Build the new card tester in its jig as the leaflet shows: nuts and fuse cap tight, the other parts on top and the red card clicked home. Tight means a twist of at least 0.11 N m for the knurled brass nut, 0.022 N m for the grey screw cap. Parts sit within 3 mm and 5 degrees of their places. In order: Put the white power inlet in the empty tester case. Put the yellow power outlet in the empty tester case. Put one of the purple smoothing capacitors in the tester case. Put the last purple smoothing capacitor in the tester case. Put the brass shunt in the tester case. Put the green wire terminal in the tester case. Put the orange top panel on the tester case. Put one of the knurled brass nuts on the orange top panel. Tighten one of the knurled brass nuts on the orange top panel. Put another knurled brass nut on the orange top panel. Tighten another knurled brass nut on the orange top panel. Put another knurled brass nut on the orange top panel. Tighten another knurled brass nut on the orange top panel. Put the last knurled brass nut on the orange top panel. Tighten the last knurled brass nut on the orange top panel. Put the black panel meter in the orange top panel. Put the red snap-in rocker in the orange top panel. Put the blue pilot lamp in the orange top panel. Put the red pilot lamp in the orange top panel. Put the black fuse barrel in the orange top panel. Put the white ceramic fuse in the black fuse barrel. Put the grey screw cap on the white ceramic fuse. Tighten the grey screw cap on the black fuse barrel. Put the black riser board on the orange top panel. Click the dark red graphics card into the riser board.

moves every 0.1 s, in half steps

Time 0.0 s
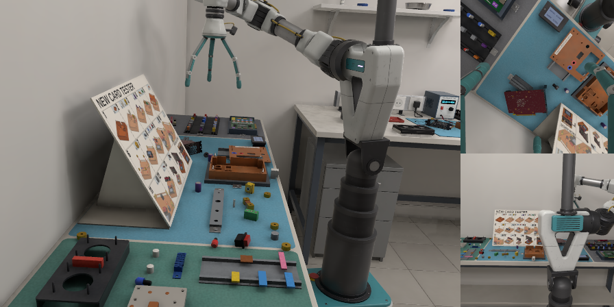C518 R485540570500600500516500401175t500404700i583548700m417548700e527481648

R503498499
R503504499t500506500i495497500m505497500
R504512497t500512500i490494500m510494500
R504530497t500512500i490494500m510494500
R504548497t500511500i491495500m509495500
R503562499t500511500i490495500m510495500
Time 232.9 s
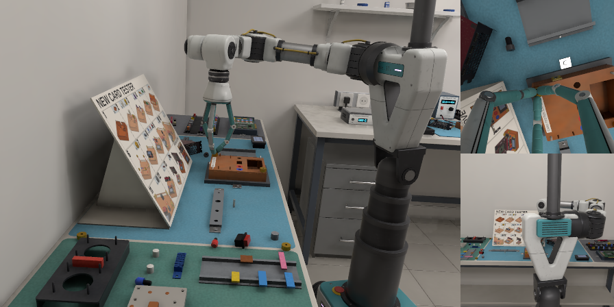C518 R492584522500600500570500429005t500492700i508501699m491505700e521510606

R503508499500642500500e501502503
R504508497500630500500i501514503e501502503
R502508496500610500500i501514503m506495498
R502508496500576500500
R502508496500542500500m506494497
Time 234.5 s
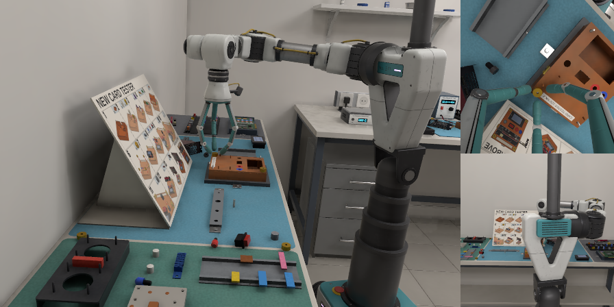C518 R492583522500600500526500403026t500482700i518512700m484509699e521510606

R503498499500372500500
R503498499499370502500e501502503
R503498499499370502500i499499500
R501498498499370502500
R503498499502370501500
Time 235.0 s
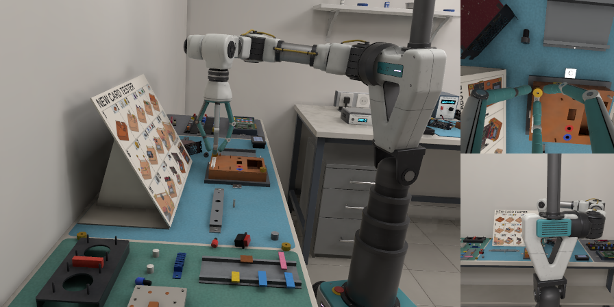C518 R492583522500600499594500466024t500482700i516509700m484509700e521511606

R503498499502370501500
R504498497500370500500
R504498497500370500500e501504503
R503498499500368500500
R501498498500368500500
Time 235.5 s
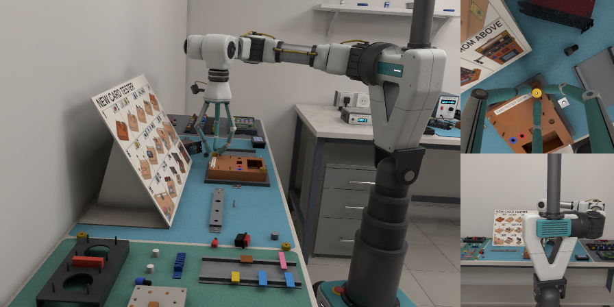C518 R492583522500600500582500558024t500482700i516509700m484509700e521512606

R501498498500370500500
R501498498500370500500e501502503
R503498499500370500500
R503498499500370500500
R503498499500370500500
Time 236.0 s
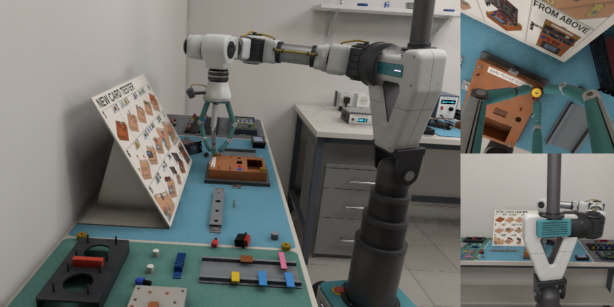C518 R492583522500600500509500600024t500482700i516509700m484509700e521512606

R503498499500370500500
R503498499500370500500e503500504
R504498497500382500500
R504498497500400500500
R504504497500430500500
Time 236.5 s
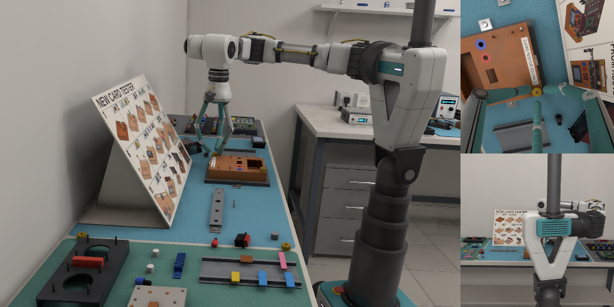C518 R492583522500600500424500564024t500482700i516509700m484509700e521512606

R501512498
R503516499
R503514499
R503508499
R501504498500500500500
